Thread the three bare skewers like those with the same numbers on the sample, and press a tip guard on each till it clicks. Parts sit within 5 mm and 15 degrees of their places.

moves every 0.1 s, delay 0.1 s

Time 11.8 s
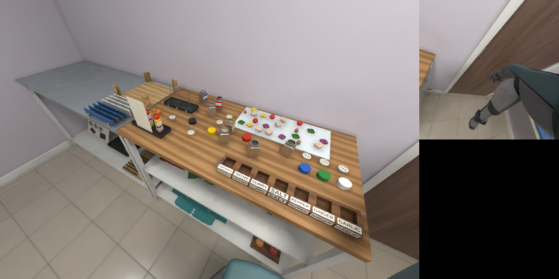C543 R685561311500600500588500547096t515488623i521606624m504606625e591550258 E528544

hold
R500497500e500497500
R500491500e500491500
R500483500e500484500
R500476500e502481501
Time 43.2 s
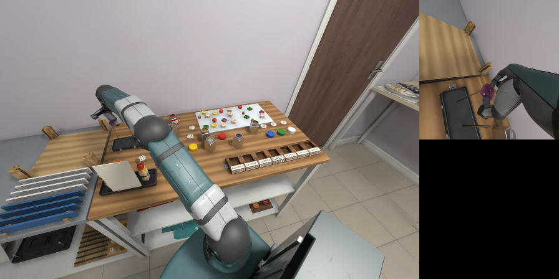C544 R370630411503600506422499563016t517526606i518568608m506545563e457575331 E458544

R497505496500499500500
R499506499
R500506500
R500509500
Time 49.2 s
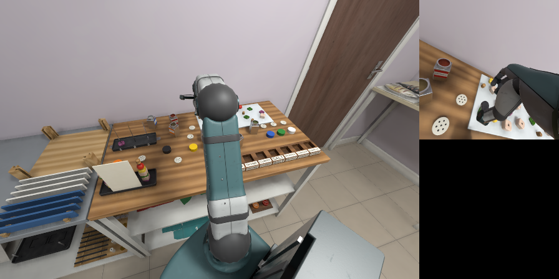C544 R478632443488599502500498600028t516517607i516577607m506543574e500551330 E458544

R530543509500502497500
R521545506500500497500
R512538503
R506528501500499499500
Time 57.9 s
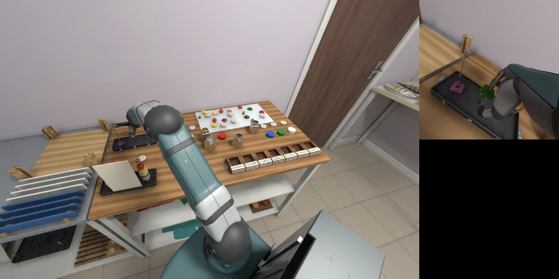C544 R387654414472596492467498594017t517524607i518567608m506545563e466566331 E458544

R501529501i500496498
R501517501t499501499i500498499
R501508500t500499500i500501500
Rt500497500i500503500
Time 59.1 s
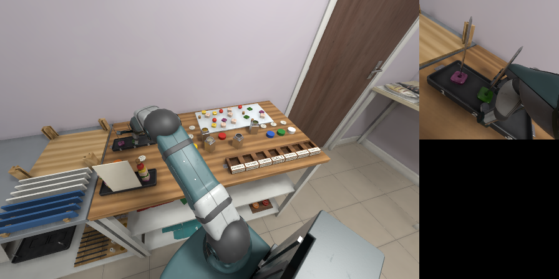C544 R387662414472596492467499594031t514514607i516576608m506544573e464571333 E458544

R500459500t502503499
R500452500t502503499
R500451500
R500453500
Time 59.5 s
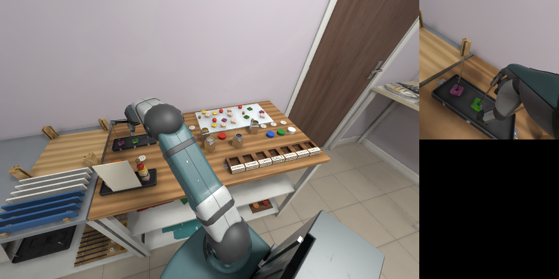C544 R387645414472596492467498594027t516517607i516576608m506543574e467565330 E458544

R500457500
R500466500
R500476500
R500488500
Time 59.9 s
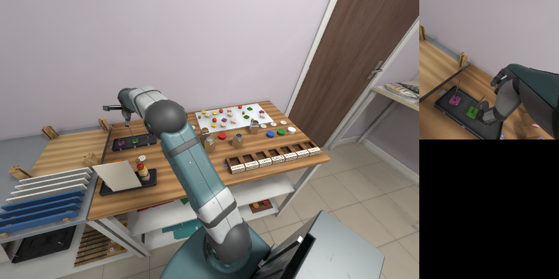C544 R387628414472596492467498594027t516517606i516576608m506543574e470560326 E458544

R499495500
hold
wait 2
Rt501500501i500502502
Rt502495509i498508511
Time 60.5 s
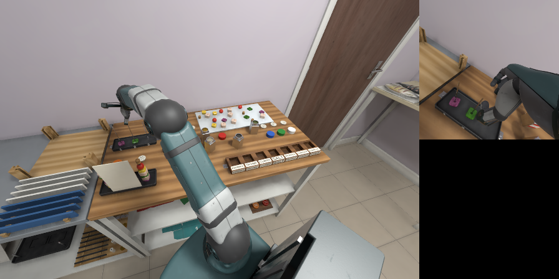C544 R387626414472596492467498594027t516517606i516576608m506543574e470559326 E458544

Rt501486516i498519516
Rt498476515i499525512
Rt498477508i501519505
Rt501485502
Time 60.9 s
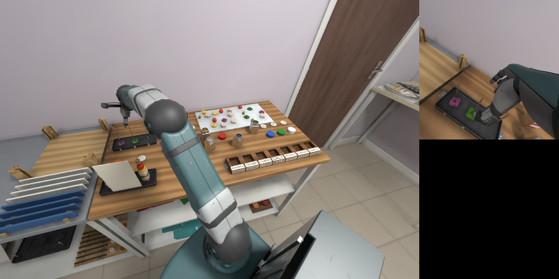C544 R387626414472596492467498594057t516499623i514600624m506543574e470559326 E458544

Rt500494500i501503500
Rt499497499
Rt498501500i500499500
R502495501501499499500t499515501i500488501
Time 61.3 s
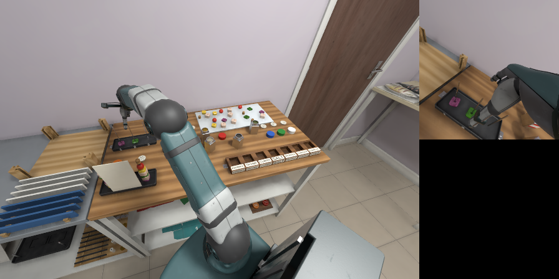C544 R387626414472596492467498594070t516489623i515604624m506543574e470559326 E458544

R505488502i500487501
R516486508502499497500t500513500i500489500
R531490517503499496500t500510500i500490500
R542498524504500495500t500513500i500489500
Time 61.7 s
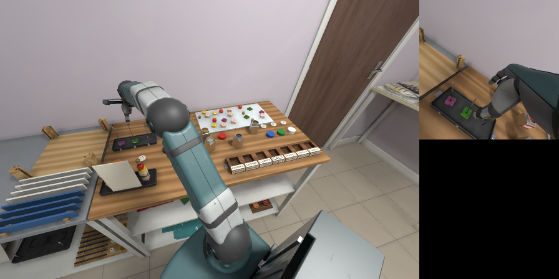C544 R391622416475597494465497594047t515504624i515590625m506543574e472558326 E458544

R547504526504500494500t500513500i500489500
R549509526504499493500t500501500i500499500
R549512526504499493500t500504500i500497500m500500499
R549514527504500494500t500502500i500495500m500500501
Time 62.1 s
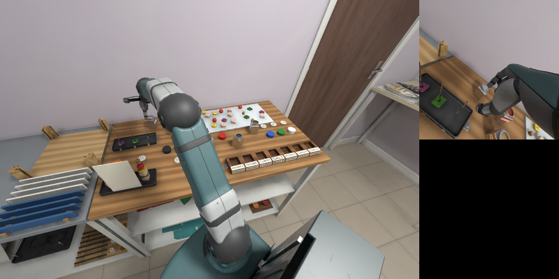C544 R411624427484599500464495593033t515514625i515581626m506543574e478556328 E458544

R549514527504500493500t500503500i500495500
R549514527504500493500i500498500m500500501
R550513526503500493500t500506499i500494499m500500499
R550513526503500493500t500500499i500498500m500500499
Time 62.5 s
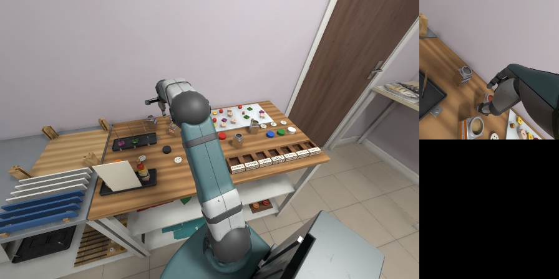C544 R432630439493600505464493593028t515517625i515576626m506543575e484557332 E458544

R549513527503500493500t500501500i499500500m500501500
R549514527503499493500t500498500i500502500m500500501
R549513527502499492500
R550513526502499492500
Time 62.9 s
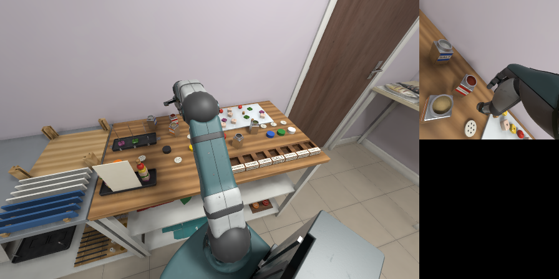C544 R455637452505599509462493592026t515518624i515575625m506543574e491562340 E458544

R550514526502500493500
R549514526502500493500
R549514527502499492500
R549514527502498492500
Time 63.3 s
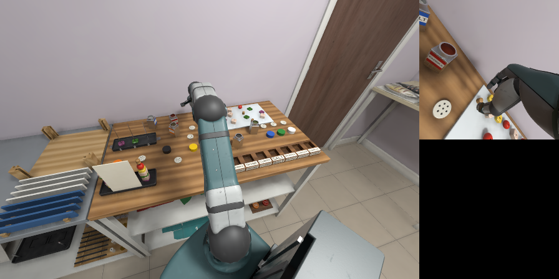C544 R473642461515598511461495592026t515518624i515575625m506543575e495567345 E458544

R549513526502499492500
R548513525501499493500
R547513525501499493500
R540511522501498494500
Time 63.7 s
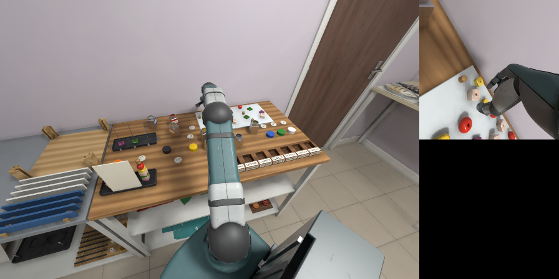C544 R496648474526596514458498591026t515518624i515575625m506543575e503580355 E458544

R531509516501498495500
R520505509501499497500
R510502505
R504500502500500499500
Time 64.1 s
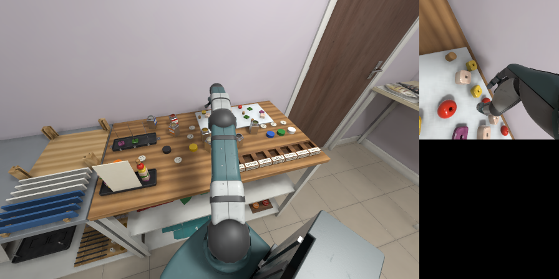C544 R505651479531594515457500590026t515518624i515575625m506543575e506587359 E458544

hold
R500500500500500500500
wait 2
R499502502
R497505504
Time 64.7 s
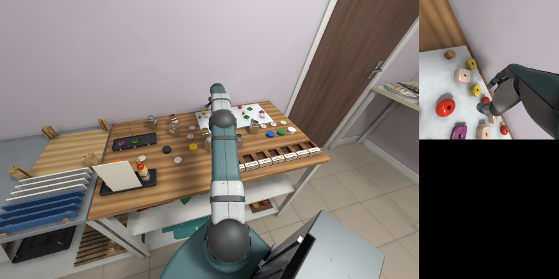C544 R506651479531594515457500590026t515518624i515575625m506543575e507588359 E458544

R495512507
R494517510t500501500
R495519508500499500500t500505500i500496500
R497517504
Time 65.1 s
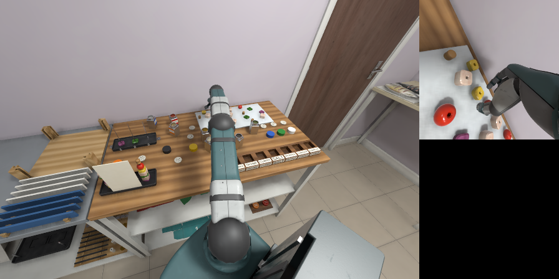C544 R504655482531594515457500590026t515518624i515575625m506543575e506596362 E458544

R499511501501500500500i500496500
R500506500t500503500i500496500
Rt500503500i500496500
Rt500503500i500496500
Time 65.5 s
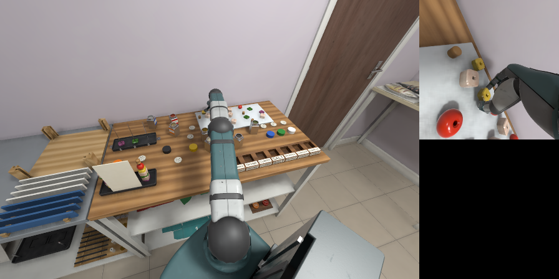C544 R503661483531594515456500590019t515523624i516571625m506543575e506599363 E458544

Rt500503500i500496500
Rt500503500i500495500
Ri500497499m500500499
Rt500506499i500494498m500500497
Rt501508498i501493498
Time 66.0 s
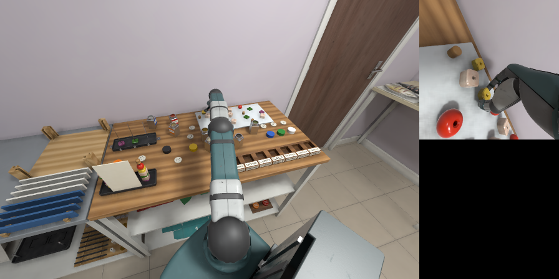C544 R503661483531594515456500590015t515525624i516567626m506543574e506599363 E458544

R500496500m500500497
R500488500t501509498i501492498m500500497
R494478496500499500500m500500497
R484471490500498500500m500500497
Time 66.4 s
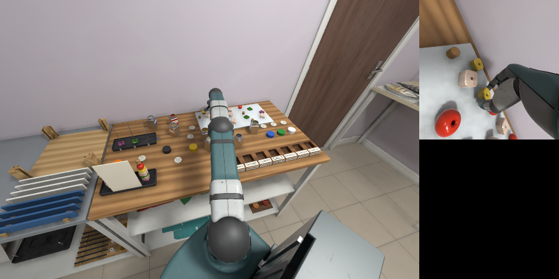C544 R503659483531594515456500590013t515526624i516566625m506543571e506599363 E458544

R472470483500496500500
R463475478500495500500t500508498m500500497
R457481475500494500500
R454485473499493500500m500500497
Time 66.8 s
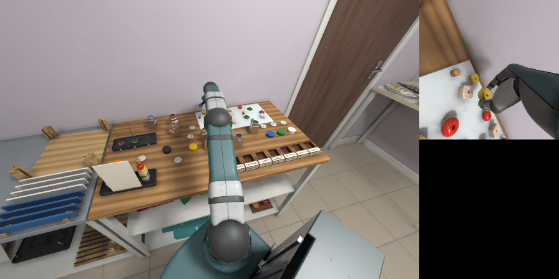C544 R491646475529594518450499587013t515526624i515566625m506544567e500580355 E458544

R453487472499492500500
R453488472500492500500m500501498
R453489472500492500500
R452489472499492500500
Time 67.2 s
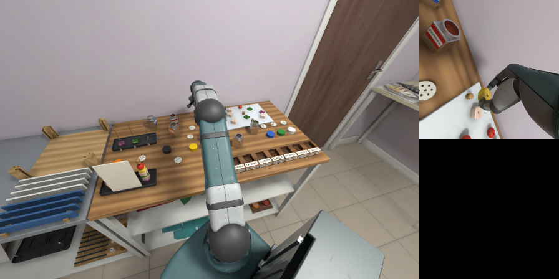C544 R474641465528594521442499581013t515527624i515566625m506544564e495571348 E458544

R452489472499492500500
R453489472500492500500
R453489472500492500500
R452489472499492500500
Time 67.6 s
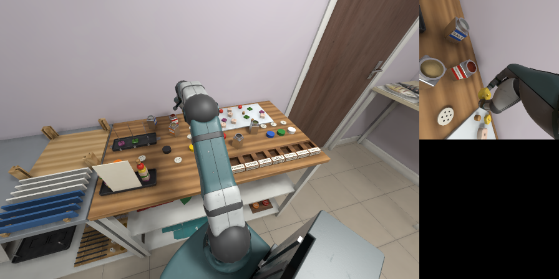C544 R454637453525594524433499574014t515527624i515566625m506545564e489563341 E458544

R452489472499492500500
R452489472500492500500
R453489472500492500500
R452489472500491500500
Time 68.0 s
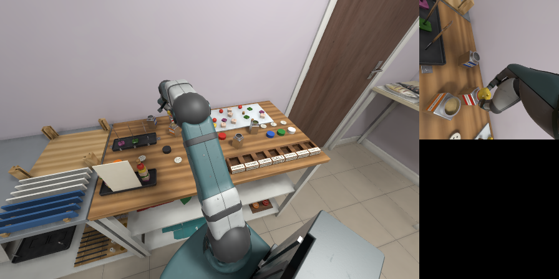C544 R434632442522594526424500565014t515527624i515566625m506545564e483559334 E458544

R452489472500491500500
R452489472500492500500
R453489472499492500500
R453490472500492500500
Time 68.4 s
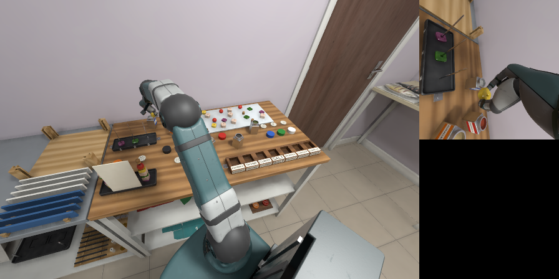C544 R412626429518594529415500553014t515527624i515566625m506545564e475558328 E458544

R456491473500492500500
R460492476500493500500
R466495480500494500500
R472498483500495500500
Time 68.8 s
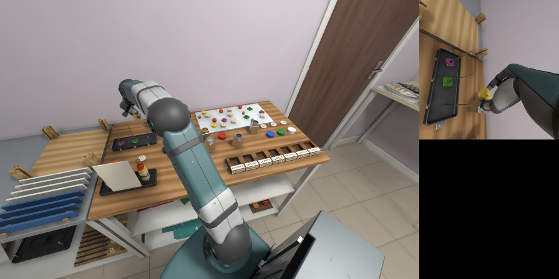C544 R396623419515594531410500544014t515527624i515566625m506545564e471559326 E458544

R479501487500496500500
R486505491
R492505495500499501500
R497503498
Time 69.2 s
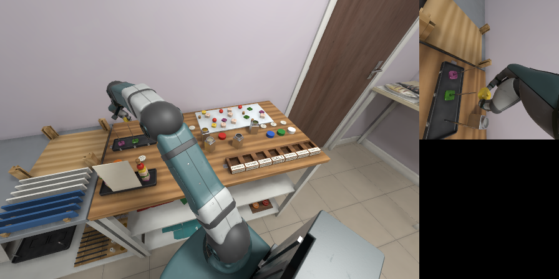C544 R386624413513594532408500539014t515527624i515566625m506545564e467560325 E458544

R499501499
hold
hold
hold
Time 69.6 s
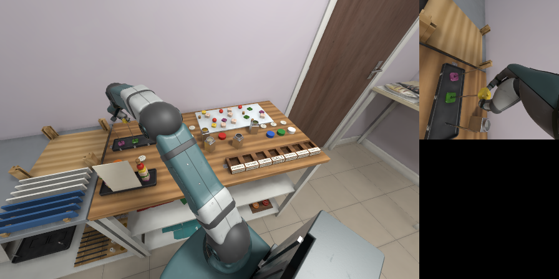C544 R386624413513594532408499539014t515527624i515566625m506545564e467560325 E458544

R501504499
R501508499
R500509499
R500510500
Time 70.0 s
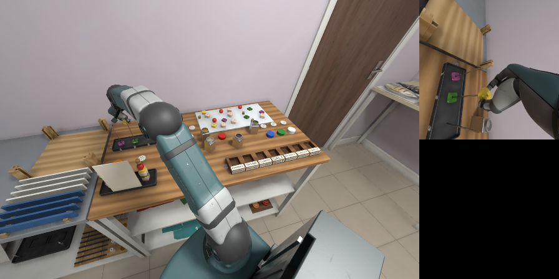C544 R386627413513594532408499539014t515527624i515566625m506545564e467560325 E458544

R500513500
R501515500499501500500
R501511501496505502500
R500505502493509504500
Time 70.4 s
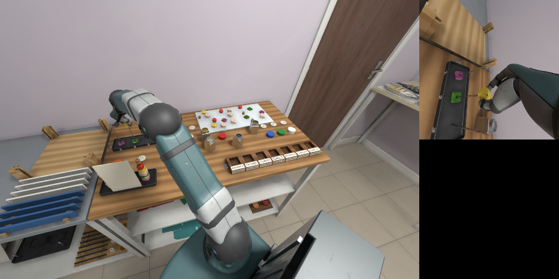C544 R386632413513594530408500540014t515527624i515566625m506545564e466561325 E458544

R500502502491512505500
R501502502491513505500t502508498m500501499
R501501502491513506500
R501501501491514506500
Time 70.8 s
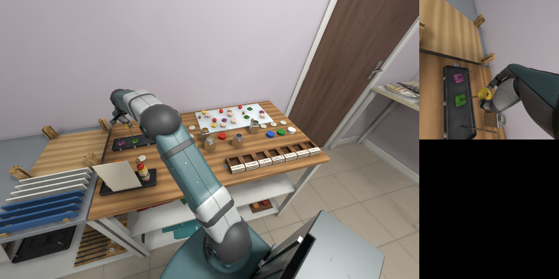C544 R386633413510598516417499556014t515527624i515566625m506545563e465563327 E458544

R501502501492514507500
R501502501493514507500
R502502501493514507500
R502502501493514507500
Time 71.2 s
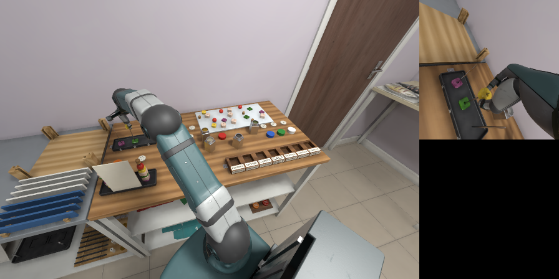C544 R386634413502600503430499572014t515527624i515567625m506545563e465564328 E458544

R502503501494514508500
R502503501494514508500
R502503501494514509500
R502503501495514509500
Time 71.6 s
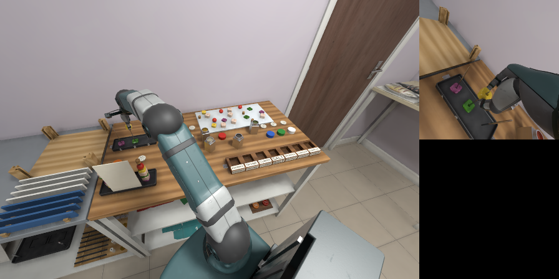C544 R387635413490599494447500585014t516527624i515567625m506545563e466564329 E458544

R502502500495513510500
R502505500496512509500
R502518500497508506500
R501531500499504503500
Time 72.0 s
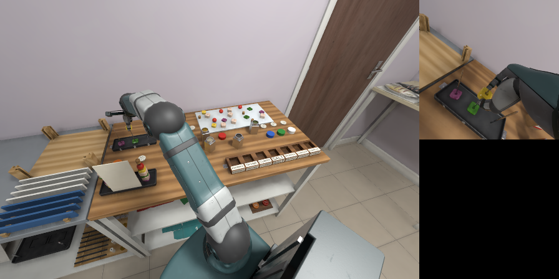C544 R387637413475597491464499593014t516527624i515567625m506545563e468562328 E458544

R500539500
R500540500500500500500
R501535501
R501527501t500505499i501494499
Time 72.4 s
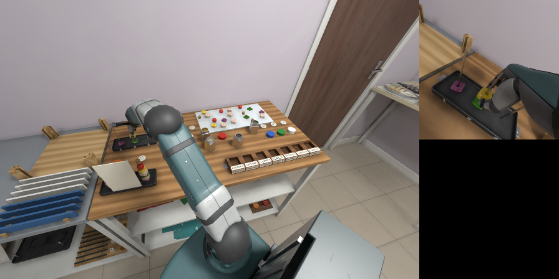C544 R387653413474596491466500594014t516527624i515567625m506545563e466566330 E458544

R500515500t499502500i500498500
R500506500t500499500i500501500
Rt500497500i500503500
Rt500496500i500505500
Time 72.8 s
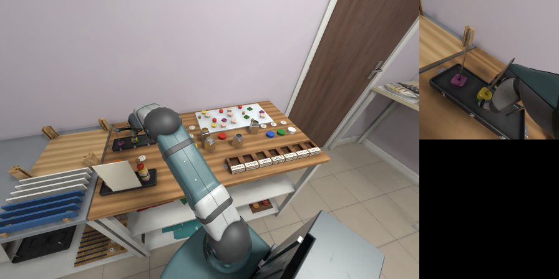C544 R387659413474596491466500594016t516525624i515568625m506545563e464569332 E458544

hold
Rt500497500i500503500m500499503
R500498499t500496500i500504500m500498507
R500492499t499496500m500498507
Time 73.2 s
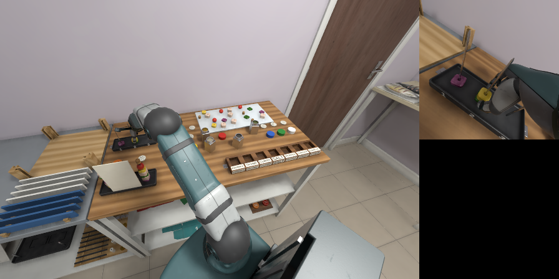C544 R387659413474596491466500594022t516522624i515573625m506545564e464569332 E458544

R500482500m500499507
R500467500m500500505
R500454500t500499500
R500448500
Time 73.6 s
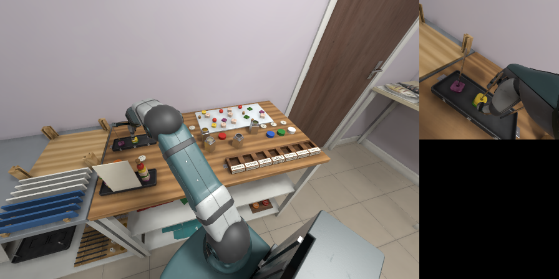C544 R387646413474596491466499594026t515518624i515576625m506543573e467564329 E458544

R500451500m500500501
R502461500
R507473501500500499500
R522485505501500498500
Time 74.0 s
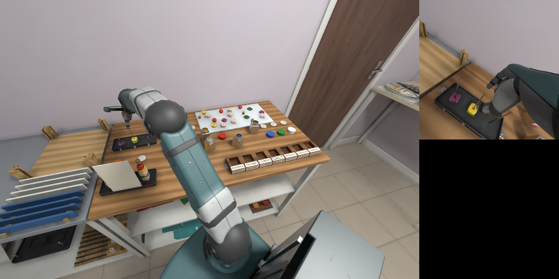C544 R388630413474596491466499594026t515518624i515576625m506543574e469560327 E458544

R537493509502501497500
R549500511502502496500
R554505512502502496500
R555507512502503495500
